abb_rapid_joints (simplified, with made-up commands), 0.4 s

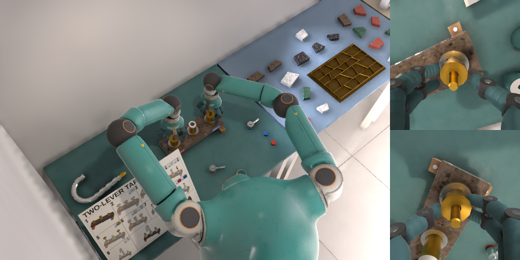R joints 100 25 -79 58 -88 84 3, 571 -12 104, 1 0 -100, -63 -78 0, 32, tips 0 -25 145, 12 25 146, -12 24 146. L joints 122 55 -119 98 -67 57 139, 494 172 117, 1 0 -100, 8 100 0, 40, tips 0 29 145, 12 -28 147, -12 -28 147. Torso joints 463. Base. Camera -348 316 1545, 51 -14 -85, -26 -97 1
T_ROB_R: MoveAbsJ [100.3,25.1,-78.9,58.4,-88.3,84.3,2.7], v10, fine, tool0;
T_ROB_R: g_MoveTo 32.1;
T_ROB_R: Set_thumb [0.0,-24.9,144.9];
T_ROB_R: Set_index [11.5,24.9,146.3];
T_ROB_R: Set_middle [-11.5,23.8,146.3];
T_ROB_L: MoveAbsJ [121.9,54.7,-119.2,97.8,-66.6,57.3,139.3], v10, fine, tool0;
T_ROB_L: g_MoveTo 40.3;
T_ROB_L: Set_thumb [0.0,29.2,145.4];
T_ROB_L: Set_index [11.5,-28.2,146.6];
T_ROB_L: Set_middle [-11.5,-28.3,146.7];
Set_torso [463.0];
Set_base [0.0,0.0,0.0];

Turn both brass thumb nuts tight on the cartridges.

T_ROB_R: MoveAbsJ [100.4,25.0,-79.3,57.9,-87.8,84.4,49.2], v10, fine, tool0;
T_ROB_R: g_MoveTo 17.3;
T_ROB_R: Set_thumb [0.0,-9.6,139.7];
T_ROB_R: Set_index [11.5,10.3,142.2];
T_ROB_R: Set_middle [-11.5,11.7,143.2];
T_ROB_L: MoveAbsJ [120.6,54.0,-119.6,97.6,-67.6,55.9,139.8], v40, fine, tool0;
T_ROB_L: g_MoveTo 19.3;
T_ROB_L: Set_thumb [0.0,22.5,145.4];
T_ROB_L: Set_index [11.5,-24.6,146.2];
T_ROB_L: Set_middle [-11.5,-24.5,146.2];
Set_base [0.1,-0.1,0.0];
